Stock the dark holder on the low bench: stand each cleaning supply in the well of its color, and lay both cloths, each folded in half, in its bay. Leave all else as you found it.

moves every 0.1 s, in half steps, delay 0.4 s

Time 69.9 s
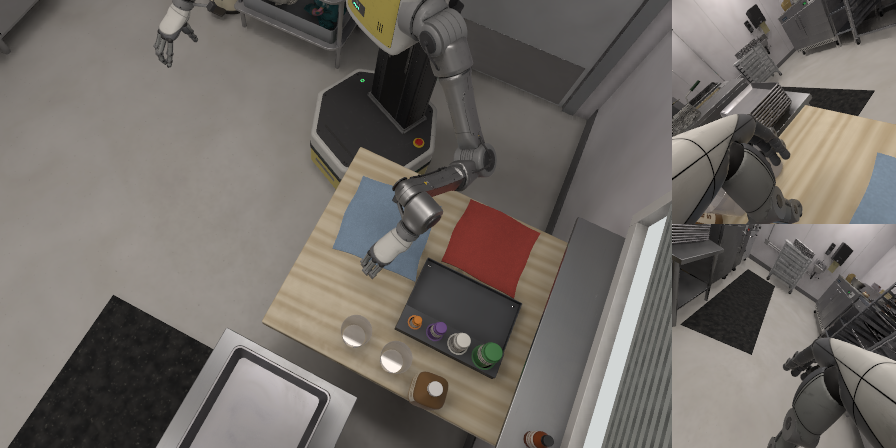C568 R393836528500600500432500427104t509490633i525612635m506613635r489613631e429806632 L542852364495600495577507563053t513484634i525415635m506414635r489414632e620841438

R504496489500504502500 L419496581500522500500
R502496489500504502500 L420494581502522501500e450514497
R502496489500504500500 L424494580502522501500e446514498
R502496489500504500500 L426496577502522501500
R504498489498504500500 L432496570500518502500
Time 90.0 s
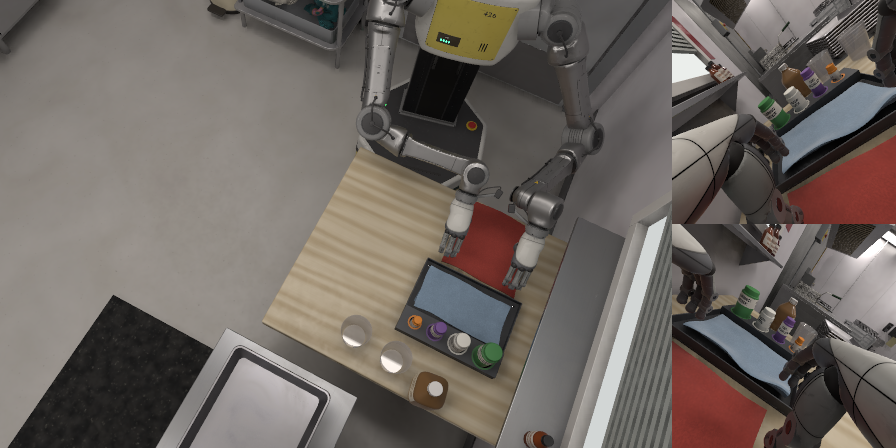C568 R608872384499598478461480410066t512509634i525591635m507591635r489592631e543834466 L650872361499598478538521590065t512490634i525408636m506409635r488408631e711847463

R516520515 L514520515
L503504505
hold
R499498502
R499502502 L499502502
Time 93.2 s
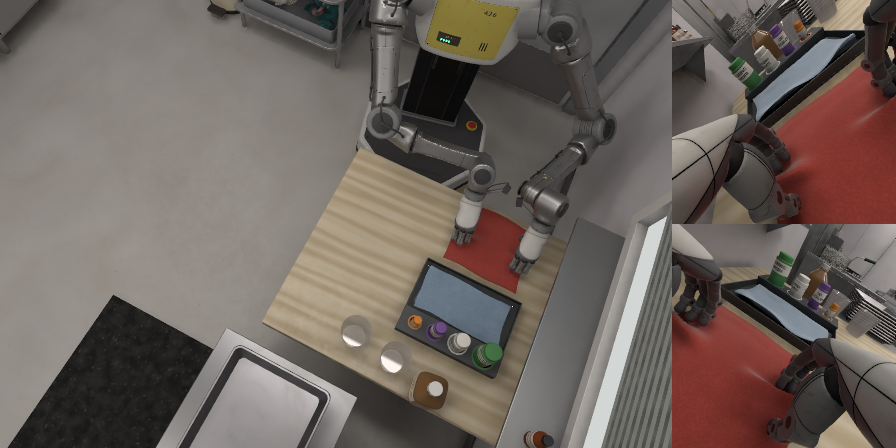C568 R622889398511599495461500408038t514522634i525574636m507578635r489575632e552842472 L662889375508600496541501591040t514477634i524418635m506425636r489427631e721845471

Rt501505500i500493500m500496501r500494500 Lt501494500i500504500m500505500r500505500
Rt501506500i500493500m500496501r500494500 Lt501494500i500504500m500505500r500505500
Rt501506500i500493500m500496501r500494499 L500506502501500498500t501494500i500504500m500505500r500505500
R499506504t501507500i500492499m500495500r500493499 Lt501494500i500504500m500505500r500505500
Rt501506500i500492499m500495500r500494499 L501504504t501494500i500504500m500505500r500505500
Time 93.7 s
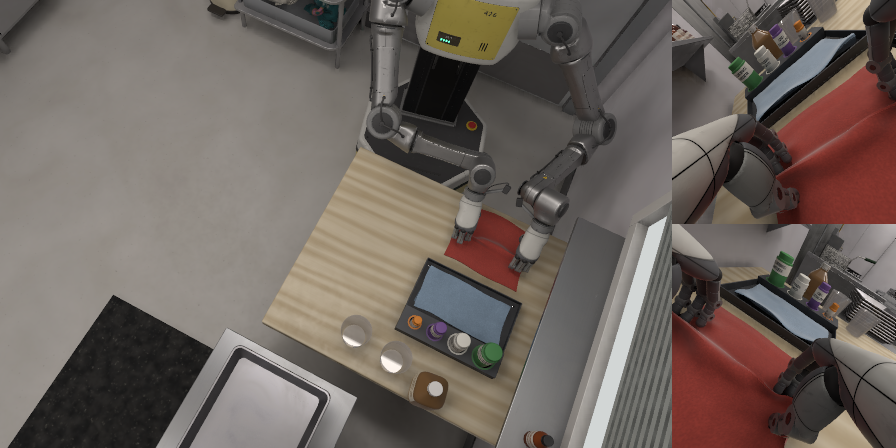C568 R623889398511599496461500408025t515528635i525566636m507572635r489567632e552842472 L662889375508600496541501591027t515471635i525422635m506433635r489435631e721845471

Rt501507499i500492498m500495500r500495500 Lt501494500i500504500m500505500r500505500
R499504502t501508499i499493498m500496500r500495500 Lt501494499i500504500m500506499r500505500
Rt501508499m500496500r500495500 L500506502t501493499i500504500m500506499r500505500
Rt501503499m500496500r500494500 Lt501493499i500504500m500506499r500504500
Rm500496501 L500504502t500497499i500504500m500506499
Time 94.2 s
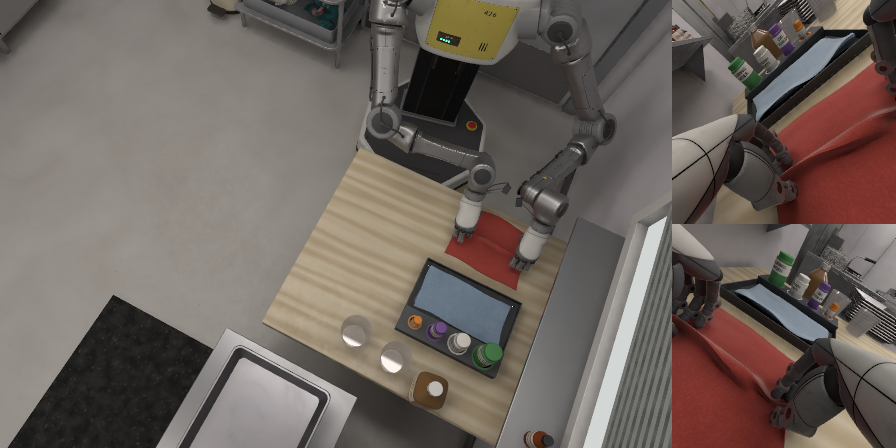C568 R623889398511599496461500408012t516533635i526557636m507565635r489559631e552842473 L662889376508600496541500591014t516463635i525427635m506439636r489443631e721845471

R499506502m500496500 Lt500499499i500504500m500502499
Rm499495500 L501504504i500504500
Rt501505499i499499500m499500500 L501504504i500505500
R499504504t501511497i498496498m500499499 Li500505500
Rt502518495i498492497m500498499 Li500505500
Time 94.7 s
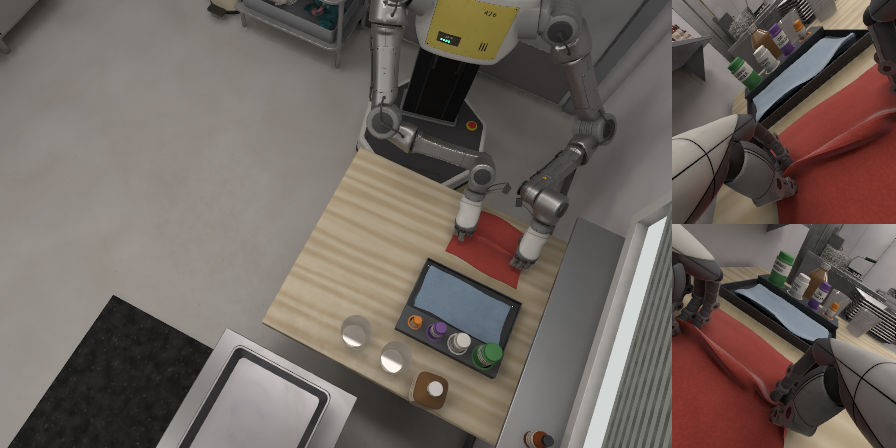C568 R623889398511599496461500408007t516534635i526554636m507560635r489552632e552842472 L662889375509600496541500591008t516462635i525432635m507443636r489448632e720845470

Rt502521494i497490496m500496499 Li500505500
Rt502519494 Li500505500
Rt502518494i497489496 Li500506500
Rt502518494i498488495m500496498 Li500506500
Rt502518494 Lt501495499i499503499m500502499
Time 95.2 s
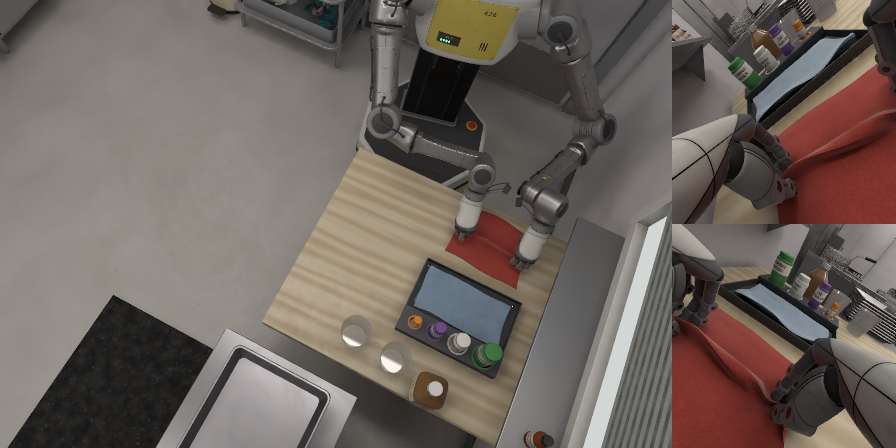C568 R623889398511599496461500408003t516537634i525555636m507558634r489552632e552842473 L662889375508600496541500591006t516462635i525438636m507443636r489448632e720845470

R499506502t502519493m500495498 Lt501487497i498506497m499505498
Rt502519494 Lt502481494i498509495m499507497
Rt502519494 Lt502479493i498509495m499507497
Rt502518494 Lt502479493i498510495m500507497
Rt502518493 Lt502480493
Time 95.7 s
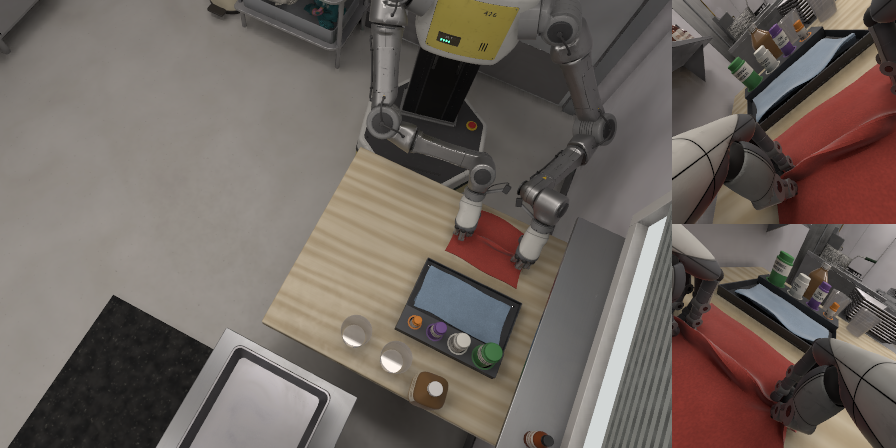C568 R623889398511599496461500408002t516538634i525554636m507558635r489552632e552842473 L662889375508600496541500591003t516462635i525444636m507443636r489448632e720845470

Rt502518493 Lt502481494
Rt502518493 Lt502481494
Rt502519494 Lt502481494m499508497
R499496502t502519494 L500498502t502481493
R499484502t502519494 L500484502t502481493
R499470502t502518494 L500470502t502481493
R499458502t502518494m499495498 L500458502t502481493
R499456502t502518494 L499454502t502481493
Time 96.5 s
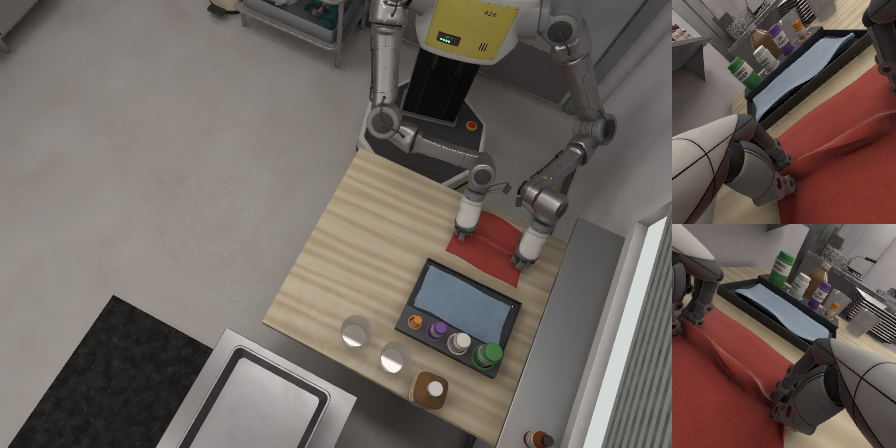C568 R623889398511599496461500408001t517538634i525554636m507557635r489552632e553842473 L662889376509600496541500591000t517459635i525442636m507443636r489448632e720845470

R499456502t502518494 L499456502t502481493
R500466502t502518494 L500466502t502481493
Rt502518494 Lt502481493
R500496500t502518494 L498494500t502481493
R498498500t502518493 Lt502481493
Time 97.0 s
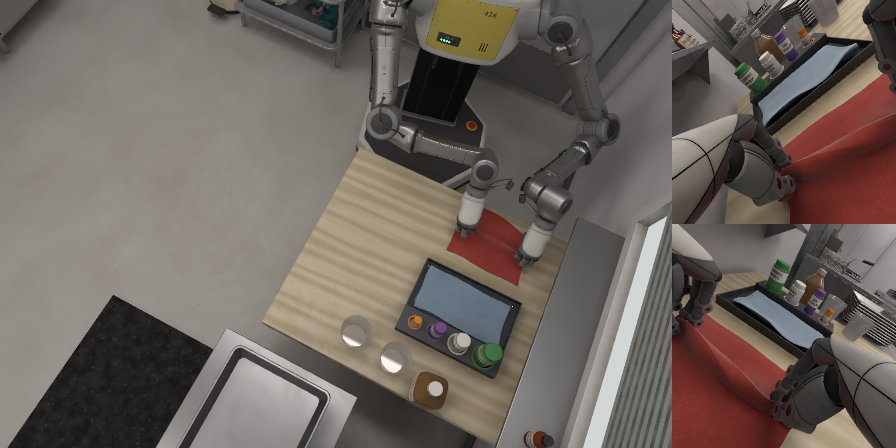C568 R623881398511599496461500408001t517539634i525554636m507558635r489551632e552841471 L662882376509600496541500591000t517459635i525442636m506443637r489448632e722842469

Rt502518493 Lt502481493
Rt502518493 Lt502481493
Rt502518494 Lt502481493
R498482500t502518494e497490488 L498482500t502481493
R495452497t502519494e495480481 L495452497t502481493
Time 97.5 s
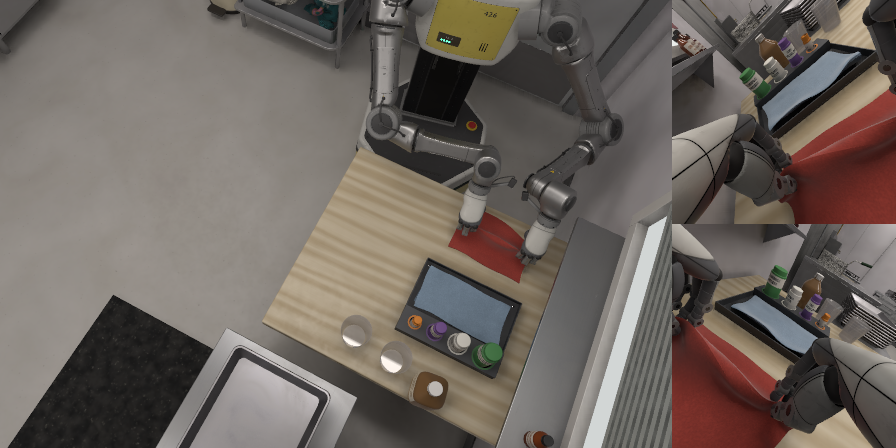C568 R623877398511599496461501408001t517539634i525554636m506558635r489551632e552840470 L662877376509600497541499591000t517459635i525442636m506443637r489448632e723841467

R491428488499500502500t502519494e496470476 L491428488498500500500t502481493
R484420475497498503500t502518494e495464472 L484418475t502481493
R474428459496498501500t502518493e491462469 L476424460497498503500t502481493
R465438447494500501500t502518493i497488495e487460470 L467438448497498503500t502481493
R460450437493500504500t502518493e485460473 L461452439494498501500t502481493
R459462432493498504500t502518493e486462475 L458462434494498501500t502481493
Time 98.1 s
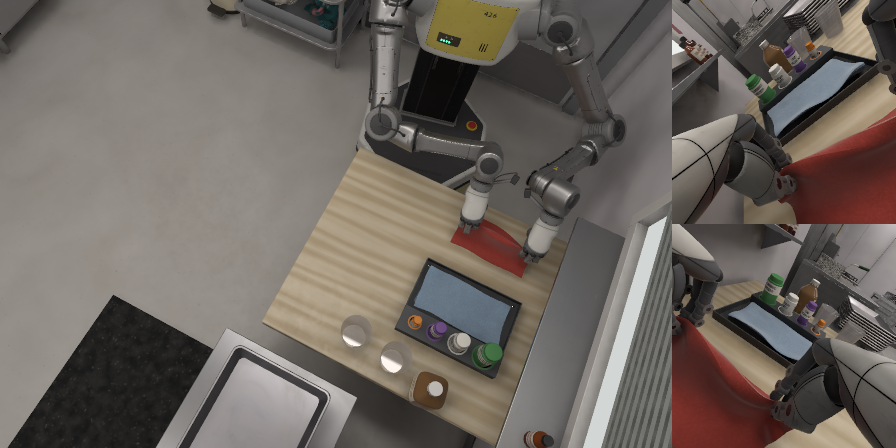C568 R622869396510599496461500408001t517539634i525554636m506558635r489551632e551836467 L661869374509600496541500591000t517459635i525442636m506443637r489448632e724838464

R456474428492498502500t502518494e485466479 L457472430493498504500t502481493
R454482427490500502500t502518494e486470483 L456480426493498504500t502481493
R454488427490500502500t502518494e490472484 L454488427492496502500t502481493
R454494427490498502500t502518494e492474485 L454494427490496502500t502482493
R453498425490498502500t502518494e497474486 L454498429490498502500t502482493
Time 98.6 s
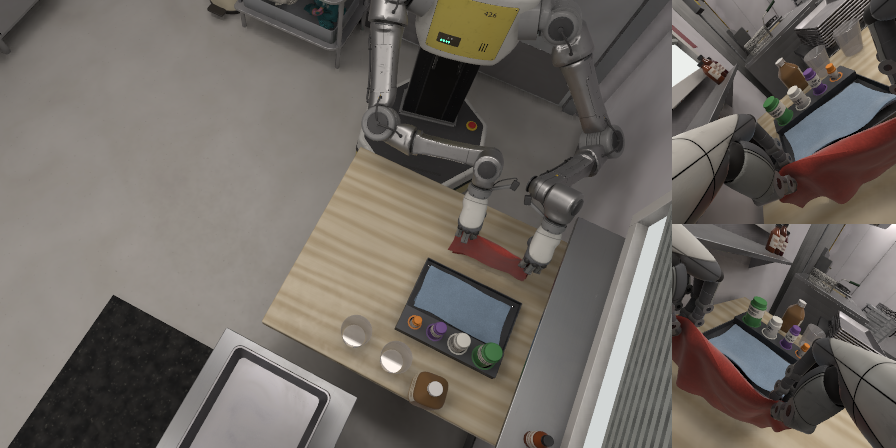C568 R613854381508599491463494407001t517539634i526554636m506558635r489551632e547826460 L652854359507600493540504592000t517459635i525442636m506443637r489449632e714832449

R453500425490498502500t502518494e503474487 L454500429490498502500t502482493
R454502427490498502500t502518493e509474486 L454500427491498504500t502482493
R452502427488498503500t502518493e513476487 L454502427491498504500t502481493
R454506427488500503500t502518493e525476486 L456506428490498502500t502481493
R454512427488500503500t502518494e538474487 L456512428490496502500t502482493
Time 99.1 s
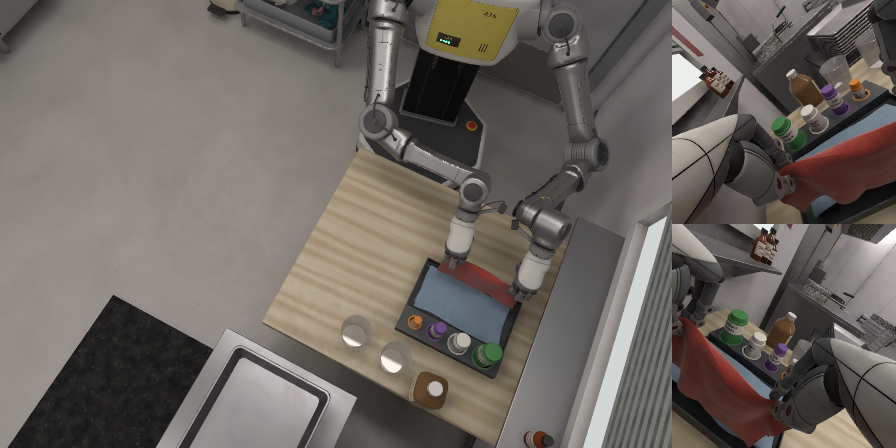C568 R601851360505599484464487408001t517539634i526554636m506558636r489551632e545818455 L640852339505599488537510592000t517459634i525442636m506443637r489449632e698828436

R461526441490498502500t502518494 L463526441490496502500t502482493
R476542467492498502500t502518494 L478544466492498502500t502482493
R492552494492500502500t502518494 L492554494492500502500t502482493
R506550515492500502500t502518494 L506550515490500502500t502481493
R511548530492500502500t502518494 L515546529488500503500t502482493
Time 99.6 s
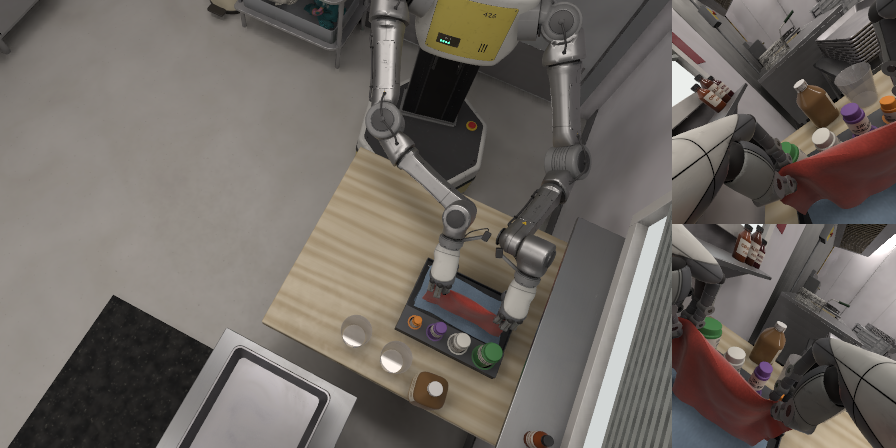C568 R588853339503597477465479408001t517539634i526554636m506558636r489551632e550810451 L628853318502598482535516592000t517459634i525442636m506443637r489449632e678821427

R515542538492500502500t502518494 L517542537488500503500t502482493
R517538539492500502500t502518494 L517540539489500505500t502482493
R518536541491500504500t502518494 L520538541489500505500t502482494
R520534542491500504500t502518494 L520534542489500505500t502482494
R521528546490500502500t502518494e487534522 L521530544489500505500t502482494
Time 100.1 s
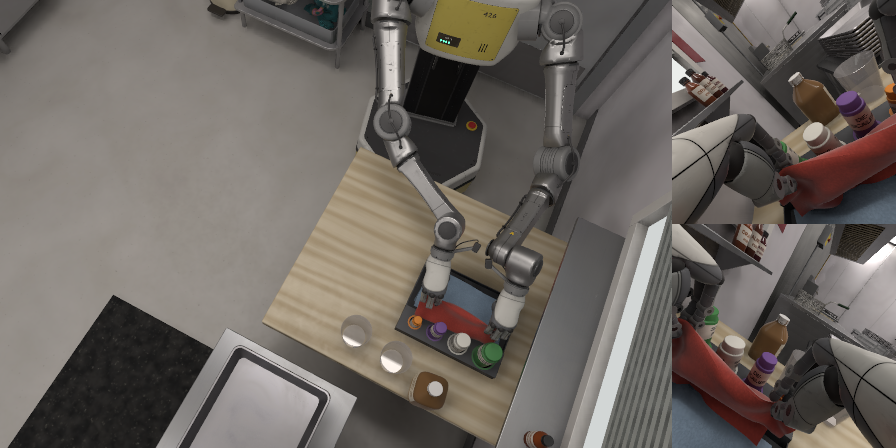C568 R587866336501596472467474410001t517539634i526554636m506558636r489551632e554815454 L626866316500597475534523591000t517459634i525442636m506443637r489449632e675826430

R522524548490500502500t502518494 L522524548489500505500t502482494
R522520548491500504500t502518494 L524520550488500503500t502482494
R522516548491500504500t502518494 L524516548488500503500t502482494
R521512546490500502500t502518494 L521512546489500505500t502482493
R517506535492500502500t502518494 L517508535493500504500t502482493e521522536
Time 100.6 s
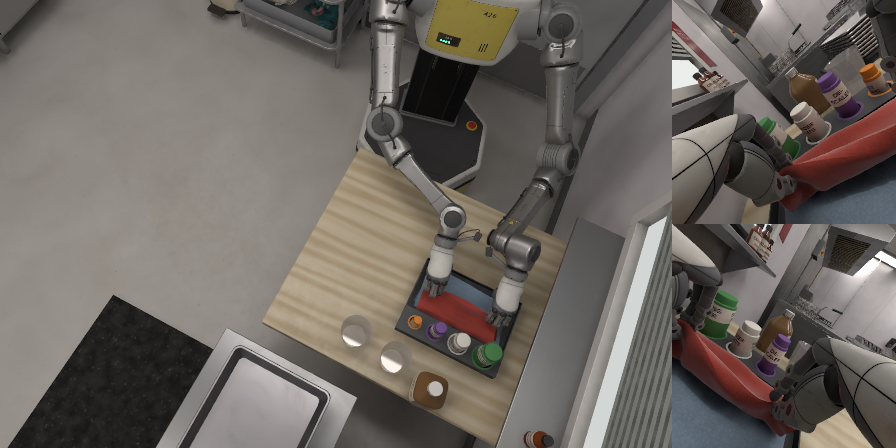C568 R592875347498593463467465412001t517540634i526554636m506558636r489551632e550826460 L632875326496594465533534588000t517459634i525442636m506443637r489448632e684840443

R508502517t502518494 L509502519t502482493e511508514
Rt502518494 Lt502482493e500500502
Rt502518494 Lt502482494
Rt502518494 Lt502482494
Rt502518494 Lt502482494
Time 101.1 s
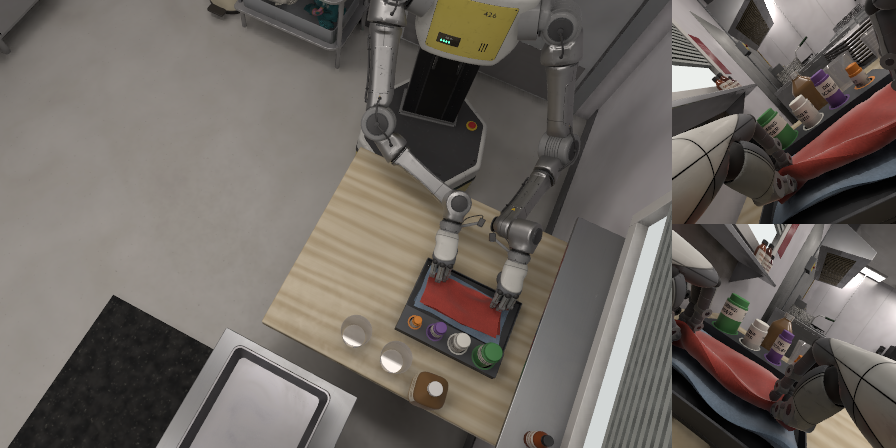C568 R598879358495589455468456416001t517540634i527555636m506559636r489551632e547835466 L637879337493590456531543584000t517458634i525442636m506443637r489448632e692850456

Rt502518494m500493497 Lt502482493
R499496502t502518494 Lt502482493
Rt502518494 Lt502482493
Rt502518494 Lt502482493
Rt502518494 Lt502482493
Rt502518494 Lt502482493
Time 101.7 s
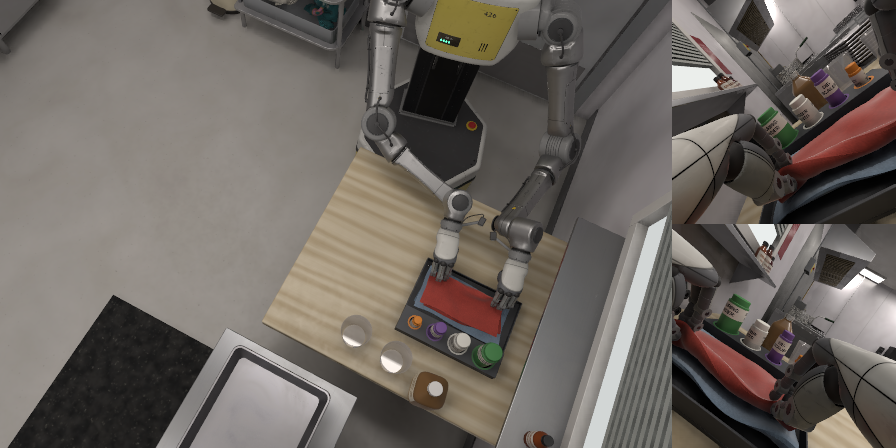C568 R598879358495589455468456416001t517540634i527555636m507559636r489551632e547835466 L638880338493590456531543584000t517458634i525442636m506443637r489448632e693850457

Rt502517494 L499498502t502482494
Rt500508496i498497498m499501498r499508501 L499500502t500492497i499503498m500500498r500492501
R499500502t498491499i499515501m499513499r499522502 Lt498510499i500486500m500485499r500479501
Rt497479500i499522500m499518500r500533501 Lt496522500i500479500m500480499r500470500
Rt496476500i500526499m500522500r501523499 Lt496526500i500476499m500475499
R500496502t497484500i499518499r501511498 Lt497517500i500485499m500485499
R500494502t499494500r500504498 L499496502r500495499
L499494502t500501500m500499500
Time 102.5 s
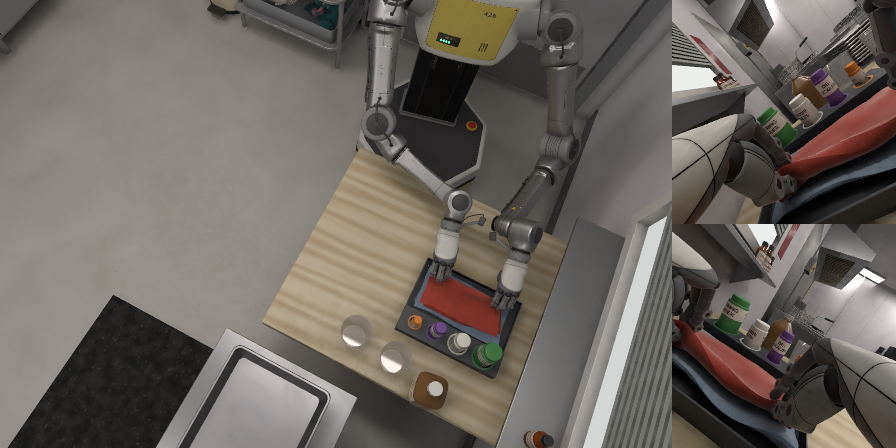C568 R598879358495589455468456416003t517540633i526557636m506562635r488559633e547835466 L638880338493590456531543584003t517458634i525439636m506439636r489441632e693851457

R498494500 L498492500
R498492500 L500492500
R499490502 L500492502
R499486506 L501486506
R502478510e490492494 L502476510
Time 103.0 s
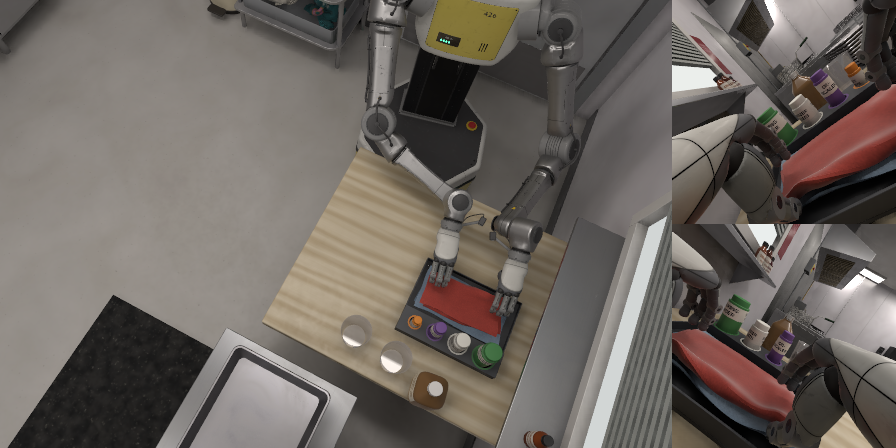C568 R598879358495589455468456416050t513518634i525584635m506584635r489584631e547835466 L638880338493590456531543584050t513483634i525416635m506416635r488416631e693851457

R505462513 L505462513
R506446515 L506446515
R505424513 L505424513
R505408513504500499500e486472483 L505406513504500499500e534462471
R511400520510500498500e489466478 L509400520509500496500e539452466
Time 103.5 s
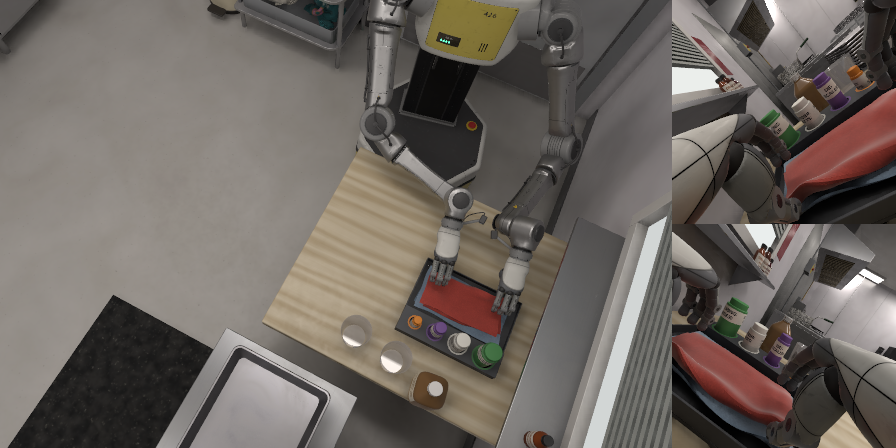C568 R598876359495589455468456416050t513518634i525584635m506584635r489585631e546834466 L638877338493590456531544584050t513483634i525416635m507416635r488416631e694850457

R515406529514500497500e495468479 L513404530513500495500e539450466
R519422537515500494500 L517420535515500494500
R517444537515500494500 L517442535517500494500
R509470522510500498500 L509470522
R504490507 L502490510
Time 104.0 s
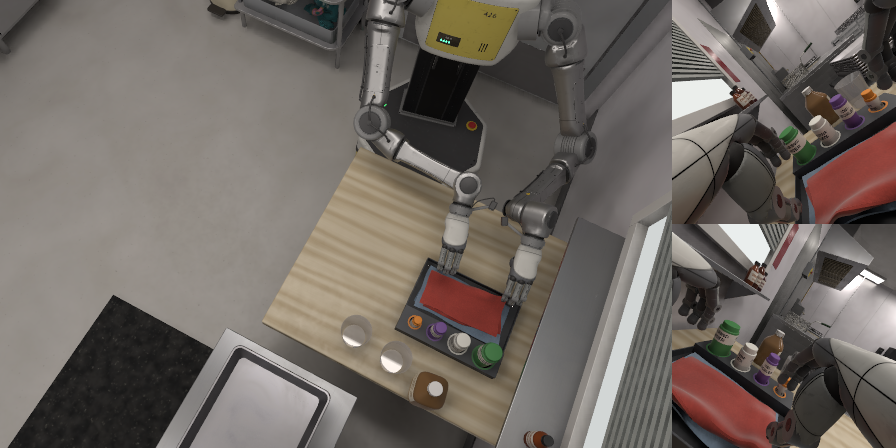C568 R600856363496591458468459415050t513518634i525584635m506584635r489585631e541829462 L640857342494591459532541586050t513482634i525416635m506417635r488416631e703843453

R500498502
hold
hold
hold
hold
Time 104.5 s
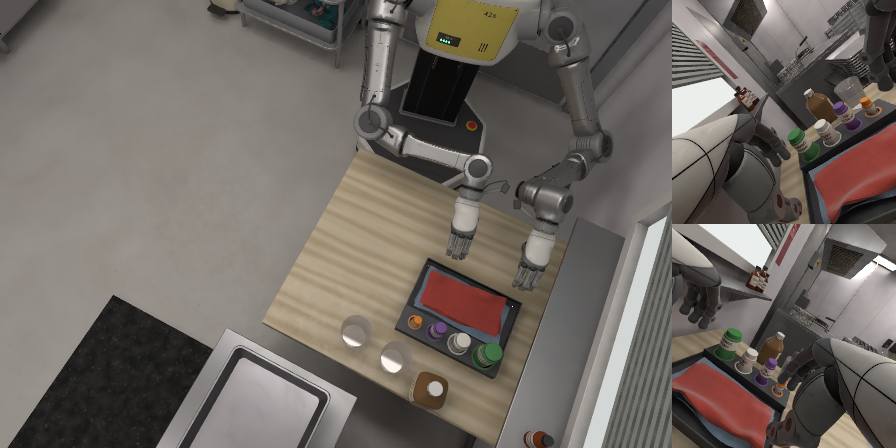C568 R604844370499594467467468411050t513518634i525584635m506584635r489585631e542825460 L644845349497595467533532589050t513482634i525416635m506417635r488416631e709836449

hold
hold
hold
hold
hold
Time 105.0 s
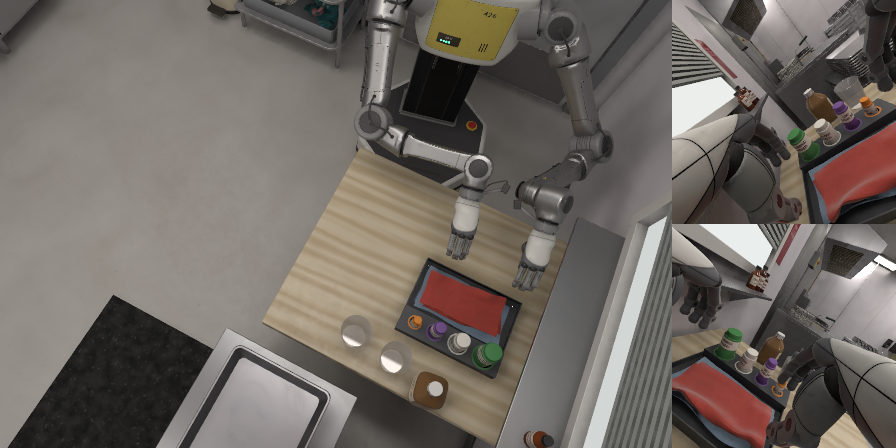C568 R604844370499594467467468411050t513518634i525584635m506584635r489585631e542825460 L644845349498595468533531589050t513482634i525416635m506417635r488416631e709836449

hold
hold
hold
hold
hold
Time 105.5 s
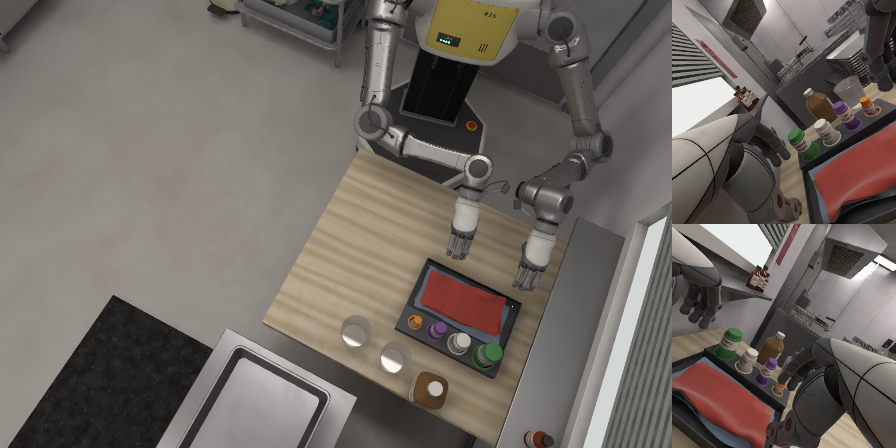C568 R604844370499594467467468411050t513518634i525584635m506584635r489585631e542825460 L644845349498595468533531589050t513482634i525416635m506417635r488416631e709836449

done
